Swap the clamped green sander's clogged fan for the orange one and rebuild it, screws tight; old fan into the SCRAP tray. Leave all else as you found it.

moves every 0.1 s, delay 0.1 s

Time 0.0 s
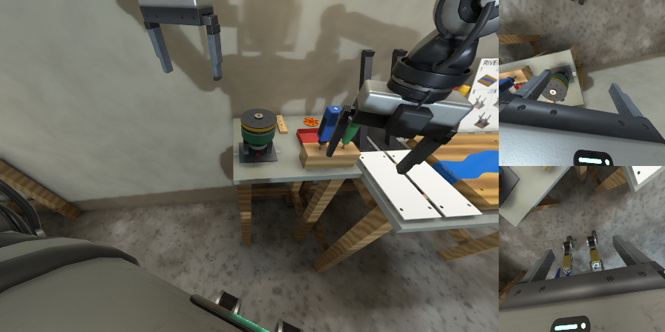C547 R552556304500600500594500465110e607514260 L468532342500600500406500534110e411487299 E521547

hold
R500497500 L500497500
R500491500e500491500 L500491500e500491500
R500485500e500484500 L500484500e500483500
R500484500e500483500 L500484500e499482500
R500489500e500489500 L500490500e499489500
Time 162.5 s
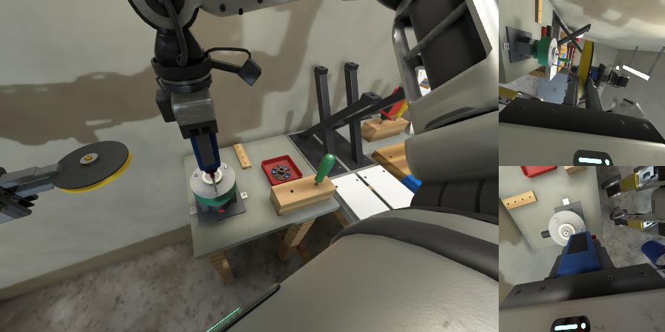C547 R478556306500600501533501406042e547494325 L413559297590500544500400500014e376529209 E470548

R500502502499500500500
R500495502499498500500
R501487504500498500500
R502481508501498501500
R504487520500500500500
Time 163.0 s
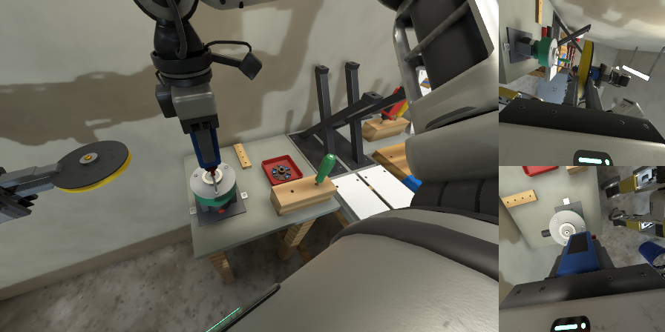C547 R478553307500600500535500406042e548493324 L413559297590500544500400500014e376528208 E470548

R507495534500502500500
R508499540500503500500e512506502
R508500538500503500500e509506502
R505501526e505505502
R502504513500501500500e502503501
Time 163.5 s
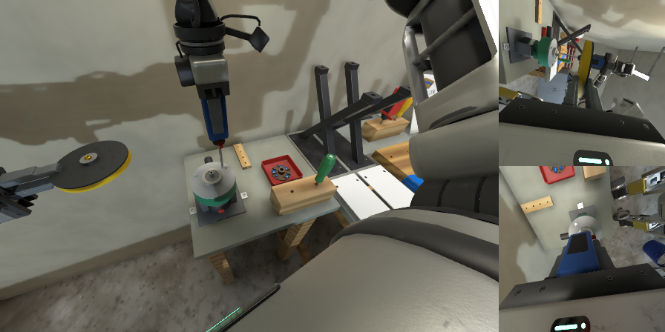C547 R481550324499600500532500405042e554496325 L413559297590500544500400500014e376528208 E470548

R501502505
hold
R500499500501500500500
hold
R500500499
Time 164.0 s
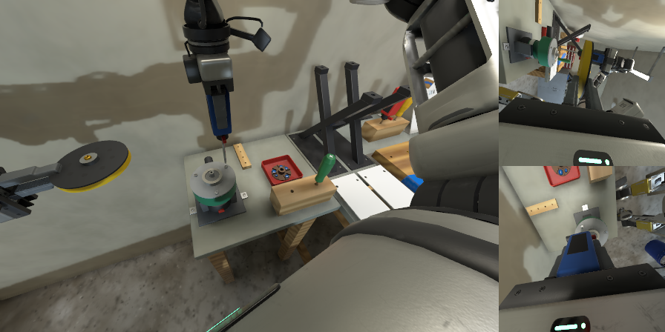C547 R482551328499600500531500405042e554497326 L413559297590500544500400500014e376528208 E470548

R500503499
R500506499
R500507500
R500507500
R500506500
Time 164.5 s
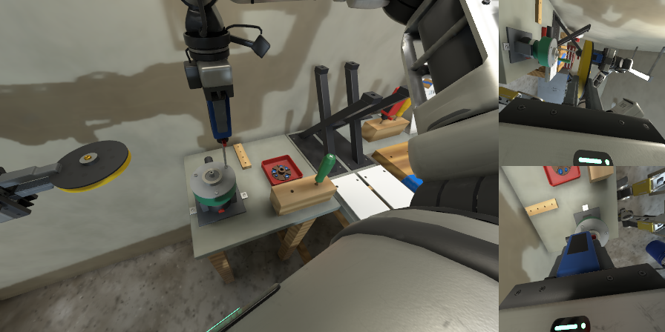C547 R482554328500600501531501405042e554498326 L413559297590500544500400500014e376528208 E470548

R500507500
hold
R500508501
hold
hold
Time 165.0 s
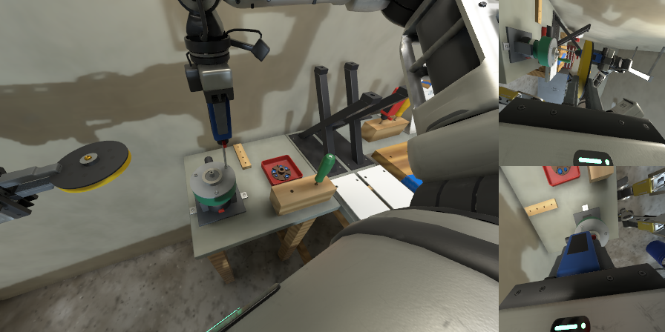C547 R482554328500600501531501405042e554498327 L413559297590500544500400500014e376529208 E470548

hold
hold
L505503502
R500508501 L512508502
L517511502
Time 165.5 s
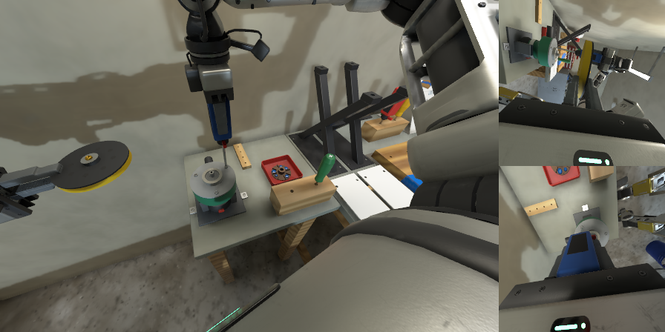C547 R482555328500600501531501405042e554498327 L414560297590500544500400500014e376529209 E470548

R500508501 L519513503500499500500
R500509501 L520514504
L521515503500499499500
R500509501 L521515503500498499500
R500510501 L520514503
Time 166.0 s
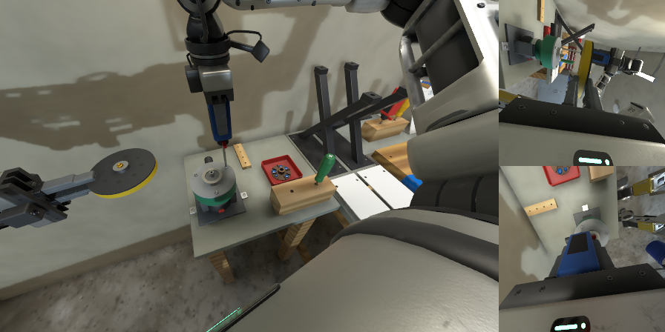C547 R482555328500600501531501405042e554498327 L424567298589500545500400500014e376532210 E470548

L520514503500499500500
R500510501 L520514504e502506510
L520514504500499500500
R500511501 L520514504
L521512505
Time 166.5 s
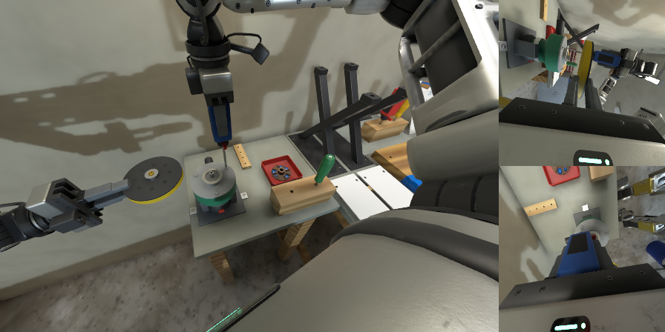C547 R482556328500600501531501405042e554499327 L436575300588500547500400500014e377537214 E470548

L521509506500499500500
L521506508
L521504509
L518503510
L514501509
